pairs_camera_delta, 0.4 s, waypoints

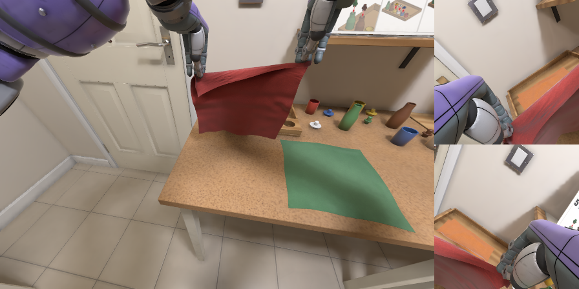R 174 -173 305, 2 64 77, 16 -76 63, 0, tips 14 51 120, 23 52 124, 4 56 126, -12 49 122. L -40 -168 360, 2 64 77, -16 76 -63, 0, tips 15 -47 121, 17 -57 126, 4 -55 124, -12 -51 122. Base. Head 8 42. Camera 361, 0 -74 -67

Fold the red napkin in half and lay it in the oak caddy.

R: position x=+1 y=+0 z=+0 rotation rx=+0.1 ry=+0.0 rz=+0.0 thumb thumb_x=+4 thumb_y=+18 thumb_z=-10 index index_x=-3 index_y=-15 index_z=-7 middle middle_x=+1 middle_y=-10 middle_z=-5 | L: position x=+0 y=+0 z=+0 rotation rx=+0.1 ry=+0.0 rz=+0.0 thumb thumb_x=+4 thumb_y=-23 thumb_z=-12 index index_x=+3 index_y=+20 index_z=-8 middle middle_x=+1 middle_y=+7 middle_z=-4 ring ring_x=+0 ring_y=-1 ring_z=+0 | base forward=-53 left=+3 turn_left=+0.0
